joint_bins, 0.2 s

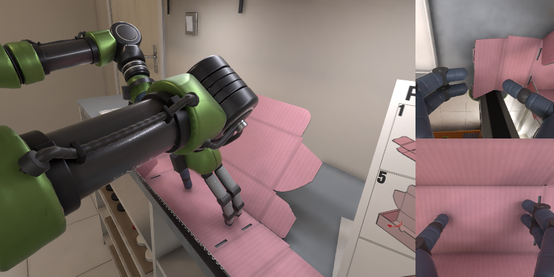R joints -15 1 94 36 -76 90, 509 -50 20, 28 0 -96, 12 -99 3, 106, tips 0 -63 145, 12 60 146, -12 61 147. L joints 10 6 93 47 -102 90, 493 197 51, 0 -11 -99, 2 -99 11, 44, tips 0 32 129, 12 -30 131, -12 -30 131. Torso joints 747. Base. Camera 277 -332 313, 56 71 -42, 80 -60 5

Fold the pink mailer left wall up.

128 128 128 128 128 128 225 128 128 128 128 128 128 128 128 128 129 128 126 129 128 126 91 128 128 128 128 128 128 128 128 128 128 128 128 128
